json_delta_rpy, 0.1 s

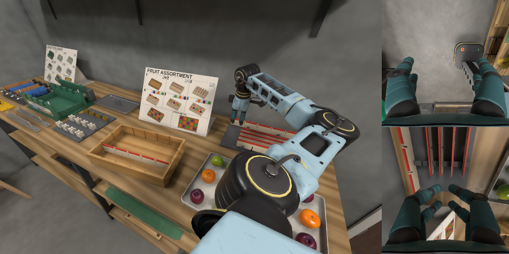R 180 -707 132, 1 -15 -99, -7 99 -15, 12, tips 19 -14 131, 19 13 131, -19 13 131, -19 -14 131. L 320 384 297, 0 0 -100, 0 -100 0, 112, tips 19 66 131, 19 -66 131, -19 -66 131, -19 66 131. Base. Head -62 38. Camera 91 -77 557, 37 -70 -61, -89 -46 0

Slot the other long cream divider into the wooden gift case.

{"right": {"position": {"x": -17.0, "y": -15.5, "z": 0.7}, "rotation": {"roll": -0.4, "pitch": -0.1, "yaw": -0.1}}}
